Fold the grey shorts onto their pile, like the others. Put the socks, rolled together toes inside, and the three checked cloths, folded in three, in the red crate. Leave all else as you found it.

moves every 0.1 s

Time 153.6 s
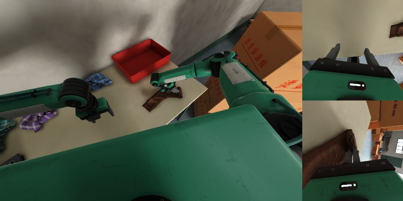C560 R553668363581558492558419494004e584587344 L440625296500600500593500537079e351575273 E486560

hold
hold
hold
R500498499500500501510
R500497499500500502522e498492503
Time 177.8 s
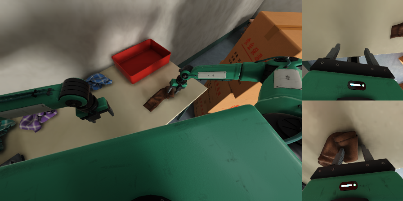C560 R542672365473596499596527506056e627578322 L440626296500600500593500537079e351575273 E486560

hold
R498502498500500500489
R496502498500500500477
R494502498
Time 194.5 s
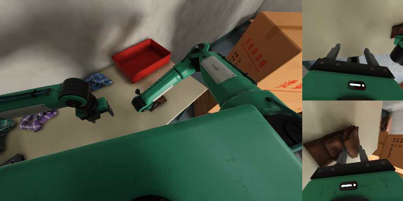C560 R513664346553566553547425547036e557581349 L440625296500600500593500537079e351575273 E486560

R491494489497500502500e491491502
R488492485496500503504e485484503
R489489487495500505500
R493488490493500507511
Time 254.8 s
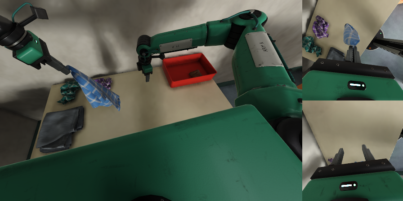C560 R492629367497600508533508406060e583553348 L419577325520597514557500418003e343552257 E486560

hold
hold
hold
hold
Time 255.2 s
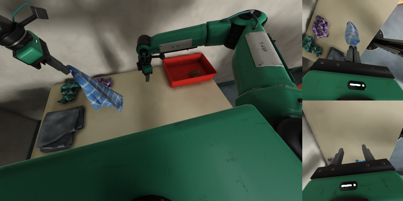C560 R492629367498600508533508406060e583553349 L419577325521597514557500418003e343552257 E486560

hold
hold
hold
hold
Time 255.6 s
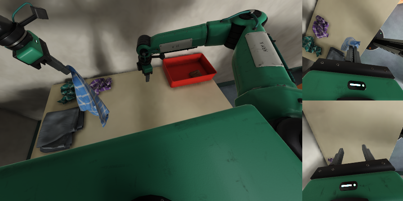C560 R492629367498600508533508406060e583553349 L419577325521597514557500418003e343552257 E486560

hold
hold
hold
hold
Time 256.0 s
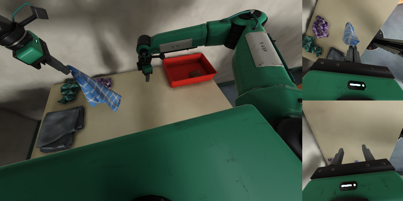C560 R492629367498600508533508406060e583553349 L419577325521597514557500418003e343552257 E486560

hold
L502499499500502500500
R501499499499500501500 L502499499500504500500
R500499499499499503500 L503499499500506501500
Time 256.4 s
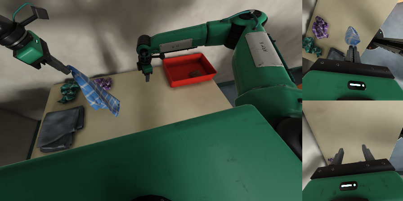C560 R492629367497600508533508406060e583553349 L419577325521597513555500417003e343552258 E486560

R500499499498499504500 L504499499500509502500
R500499499497499504500 L506499498501513502500
R500499500497499505500 L507500499501514501500
R499499500497498505500 L506500499500515501500
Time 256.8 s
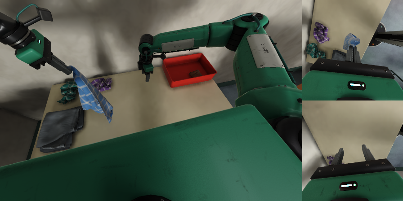C560 R491629367491599504534507406060e586555348 L421577325521597510539501408003e344552260 E486560

R499499499497498505500 L506499498500515502500
R499500498497499505500 L506499498500514502500
R499499499497499505500 L506500499500514502500
R499499499497499505500 L506500499501515501500
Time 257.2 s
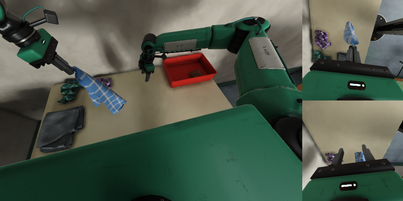C560 R491629367483599499536505407060e589558347 L423577325520598506518502402003e345552264 E486560

R499499499497498505500 L505499499501515501500
R499499498497498505500 L505499498500515502500e504498509
R499498498497499505500 L506499498500515502500
R499499499497499505500 L506499499500514502500
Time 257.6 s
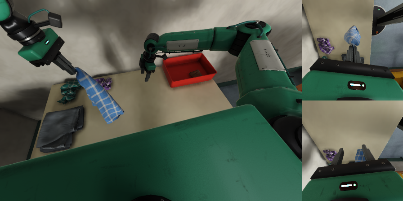C560 R490629367477597494538504407060e592560346 L425577325518598502498502400003e347552267 E486560

R499499498497498506500 L505500499500514502500
R498499498497498506500 L505500499501515501500
R498499498497499505500 L505500498501515501500
R499498498497499505500 L505499498500514502500
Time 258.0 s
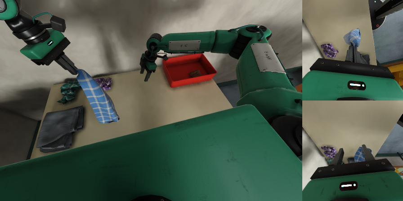C560 R489629367468594489540503408060e594563345 L427578325516599498474503404003e349553271 E486560

R499499498497498505500 L505499498500514502500
R499499498497498505500 L506499499500515502500
R498498498497499505500 L505500499500515501500
R498498498497499505500 L505500499501515501500
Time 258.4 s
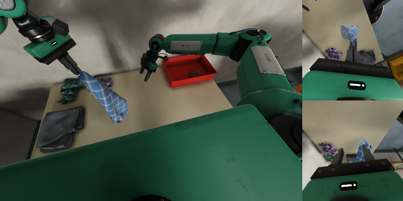C560 R488628366462591484541502409060e596566344 L429578325513599495453502412003e351553275 E486560

R498499498497498505500 L504500499501514502500e505497508
R498499498497498505500 L505499499500514502500e504489506
R499498498497499505500 L505499499500515501500e504488505
R499499497497499505500 L505499498501515501500e505493506
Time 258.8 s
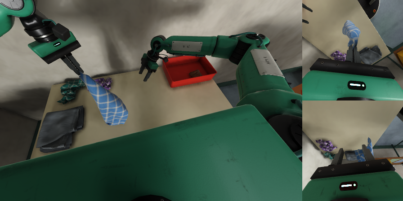C560 R487628366455587479543501410060e597569343 L430578325509599493435501424003e353550277 E486560

R498498497497498505497 L505499499501515501500e505496507
R498498497496498505500 L505500499501514501500
R497498497496498505500 L505500499501514500500e504496505
R497498497497498505500 L505500499501515500500e504496505
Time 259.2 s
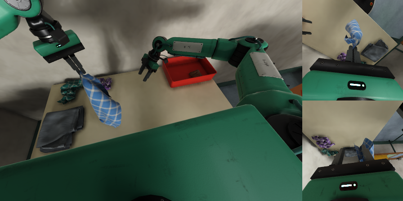C560 R486628365450582473546499411057e598572342 L432578325506600493420501440003e354548279 E486560

R497498497497498505497 L505499499501515500500
R497498497497498505500 L505499499501515500500
R496498496496498505500 L505500499501514500500e503496504
R495497496496498505500 L505499499502514500500e502496503
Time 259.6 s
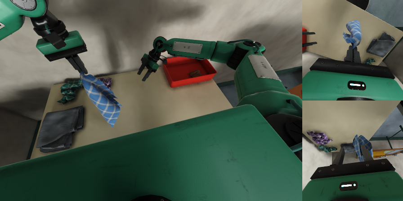C560 R484627364445577468549499413054e598575342 L434578325504600493409501459003e356547281 E486560

R495498496497497505497 L505499499502515500500e504498505
R494497496497497505500 L505500499501515500500
R494498496497498505500 L505500500501515499500
R495498496497498505500 L505500500501514499500e503496503
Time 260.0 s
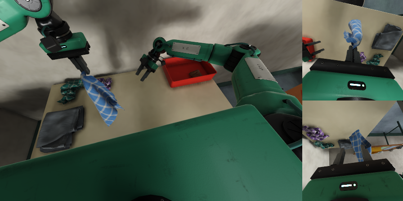C560 R481627363440571462552498415051e597579342 L436578325503600494402502481003e357546283 E486560

R494497496497498505496 L505499499501514500500e503489502
R494497495496498505500 L505499498501515500500e504491503
R494497495496498505500 L505499499501515500500
R493497495497498505500 L505500499501515500500
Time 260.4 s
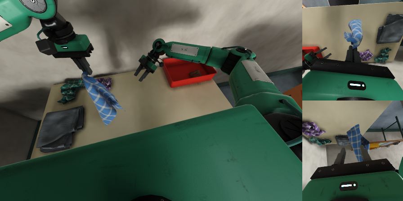C560 R479626362437564456555498417047e595582341 L438579325502600495400502503003e358543284 E486560

R492497495497498505497 L505499500502515500500
R493498495497498505500 L505500499502514500500
R493496495497498505500 L505500499501514500500
R492496495496498505500 L505499499501515500500
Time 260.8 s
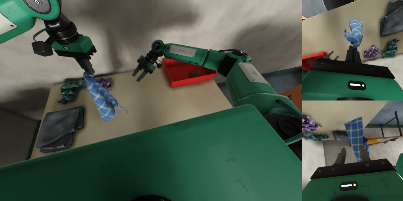C560 R475625360433557452558499418044e593586341 L440579325501600496403502525003e360544286 E486560

R492497495496497505496 L505499499501515500500
R492497495497498505500 L505500499501515500500
R492497494497498505500 L505500499501515499500
R492497494497498505500 L505499499501514499500e504500504
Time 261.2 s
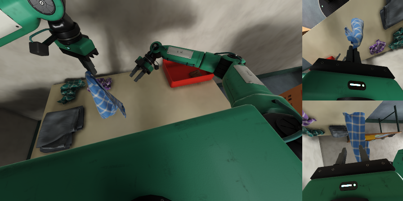C560 R472624359431549447561499421040e590590341 L442579326500600497411502546003e361546288 E486560

R492496494497498505497 L505499499501514500500e505499505
R492496494496498505500 L506500499502515500500e503501504
R492497495496498505500 L506500500502515500500
R492497495497498504500 L505499500501513500500
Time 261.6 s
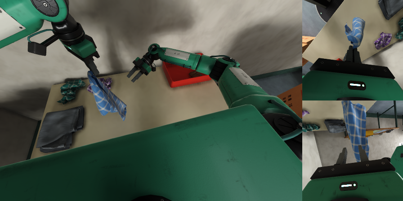C560 R468623357429541442563499423037e586593341 L444579326500600499424500564003e362545289 E486560

R493497495498498504500 L504499499500511500500
R496497496 L503500499500508500500
R498498497499499502500 L502499499501505500500
hold
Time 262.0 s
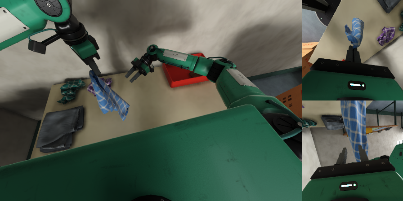C560 R466622356429536439565500424037e584595341 L446579326500600500432500574003e363546290 E486560

hold
R500499499
hold
hold
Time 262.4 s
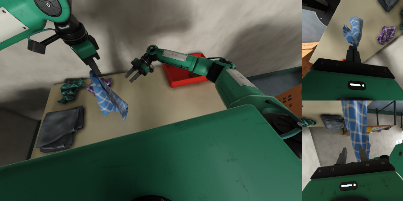C560 R466622356429536439565500424037e584595341 L446579326500600500432500574003e363546290 E486560

hold
L500499498
R501499498
L500499498
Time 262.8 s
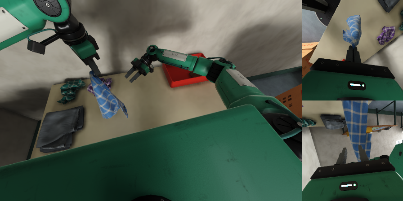C560 R466622356429536439565500424037e584595341 L446579326500600500432500574003e363546290 E486560

R500499498
hold
hold
hold
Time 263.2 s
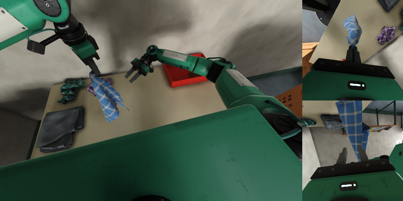C560 R466622355429536439565500424037e584595341 L446579326500600500432500574003e363546290 E486560

hold
hold
hold
hold
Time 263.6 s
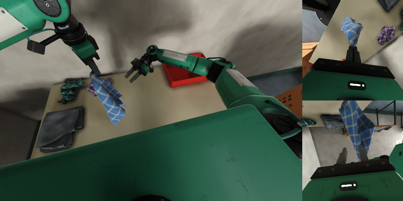C560 R466622355429536439565500424037e584595341 L446579326500600500432500574003e363546290 E486560

hold
hold
hold
hold
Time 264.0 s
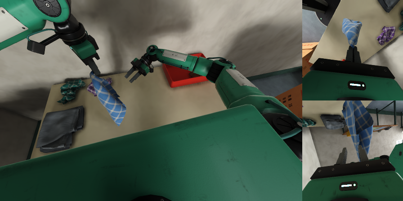C560 R466622355429536439565500424037e584595341 L446579326500600500432500574003e363546290 E486560

hold
hold
hold
hold
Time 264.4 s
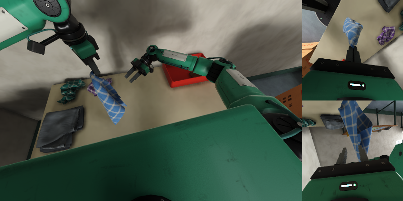C560 R466622355429536439565500424037e584595341 L446579326500600500432500574003e363546290 E486560

hold
hold
hold
hold
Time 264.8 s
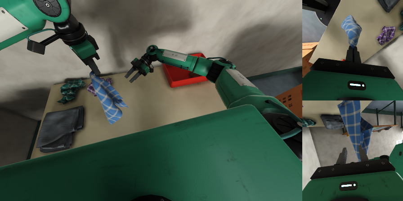C560 R466622355429536439565500424037e584595341 L446579326500600500432500574003e363546290 E486560

hold
hold
hold
hold
